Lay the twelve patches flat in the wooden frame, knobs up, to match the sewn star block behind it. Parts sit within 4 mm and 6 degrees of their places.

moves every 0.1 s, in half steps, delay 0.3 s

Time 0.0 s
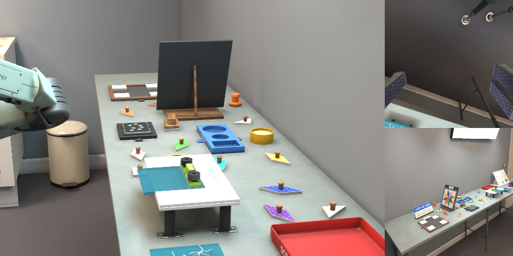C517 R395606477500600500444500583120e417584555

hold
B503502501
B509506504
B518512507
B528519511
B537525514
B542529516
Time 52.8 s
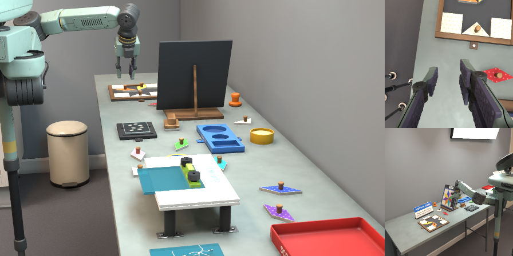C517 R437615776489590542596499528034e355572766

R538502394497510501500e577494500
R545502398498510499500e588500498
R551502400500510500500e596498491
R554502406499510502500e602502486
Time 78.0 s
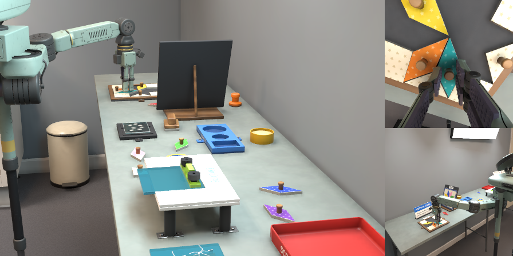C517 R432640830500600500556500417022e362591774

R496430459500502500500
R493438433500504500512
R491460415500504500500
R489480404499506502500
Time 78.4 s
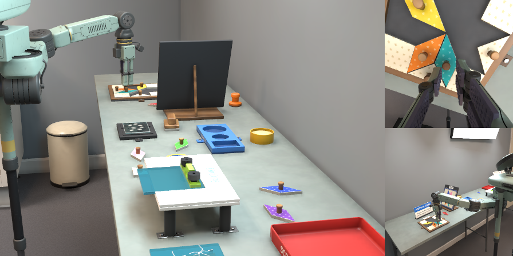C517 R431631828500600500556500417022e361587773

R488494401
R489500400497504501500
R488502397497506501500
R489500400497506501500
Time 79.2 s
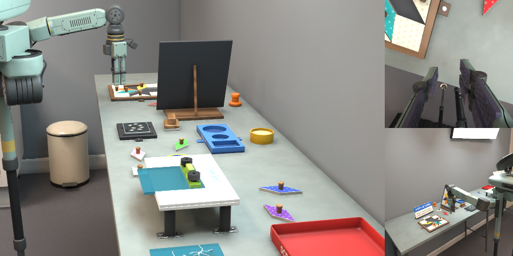C517 R427623788500600501550501413034e342580768

R491500401497504501500e497530508
R490502405497506501500e503522507
R491502415e502510504
R493500433497502501500
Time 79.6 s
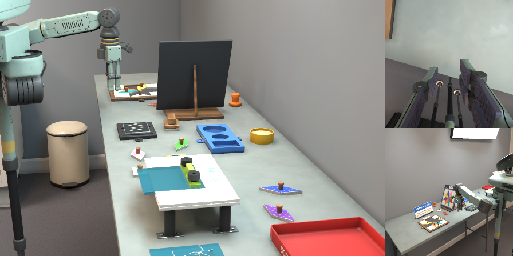C517 R425623766500600501547501412034e337582767

R496500455497502501500e502486497
R499502473e497480493
hold
R499500497
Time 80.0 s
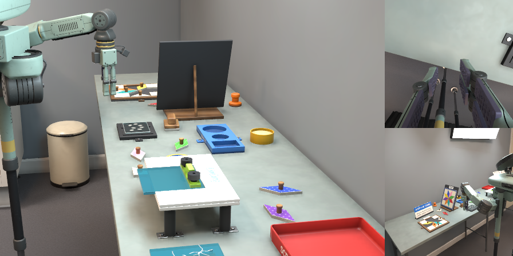C517 R423623750500600501545500411034e337584767

hold
hold
Re504512505
Re513534513
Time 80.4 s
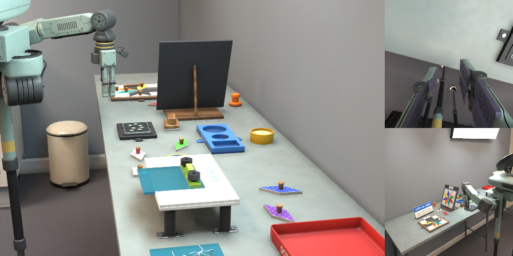C517 R423623748500600500544500410034e337582767

Re520548518
Re519542515
hold
hold
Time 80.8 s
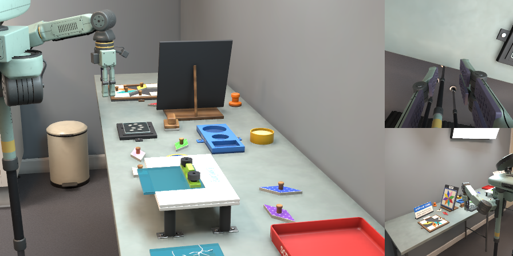C517 R423623748500600500544499410034e338585768

hold
B501499498
B507495492
B515488482
B524480470
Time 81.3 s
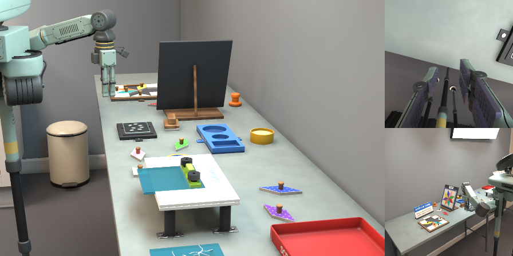C517 R423623748500600500544500410034e340590770

B533473460
B539468452
B545463444
B547460440
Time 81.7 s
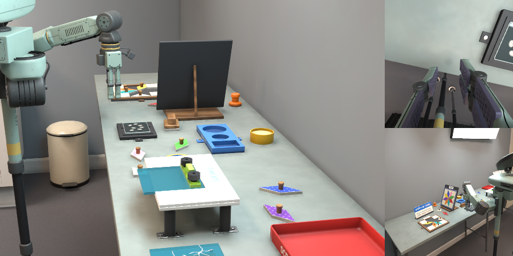C517 R432623737500600499540499408034e350590763

B549458437
B550457436
B549458437
B547459440
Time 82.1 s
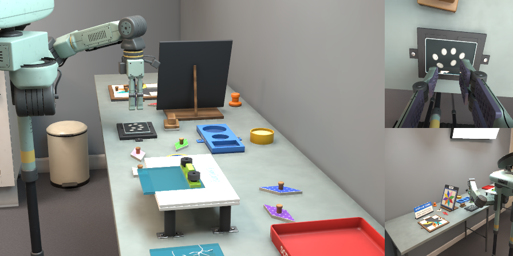C517 R455623700500600500524500403034e378590739

B543463445
B537469453
B530475461
B522482472
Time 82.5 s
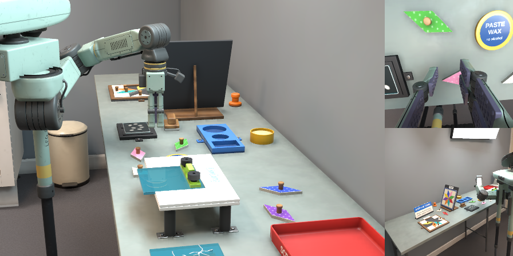C517 R473623653500600500506500400034e405590705

B514489483
hold
hold
hold
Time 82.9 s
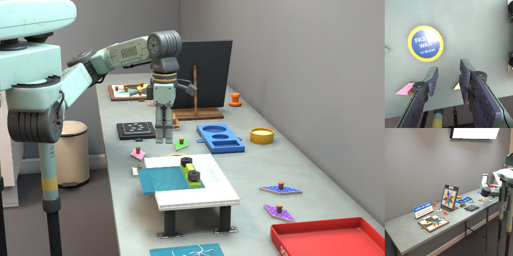C517 R480623621500600500494500400034e419590682

hold
hold
hold
R504498501
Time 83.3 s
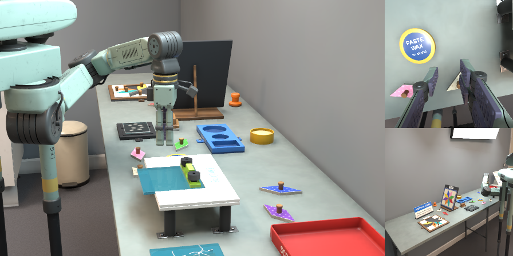C517 R481623618500600500493500400034e420590679

R524494499500502500500e505466492
R552490498e512432482
R578492494500504500500e537432472
R596494489e567462467
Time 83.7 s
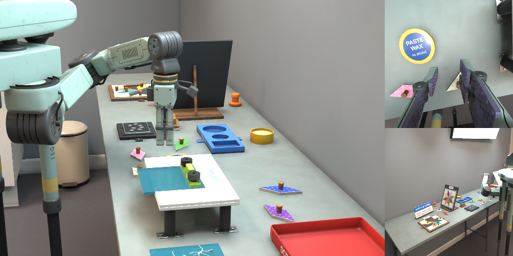C517 R481623618500600500493500400034e421590679

R603498481500504500500
R603500474499506497500
R601500463499506497500
R597500454501504498500
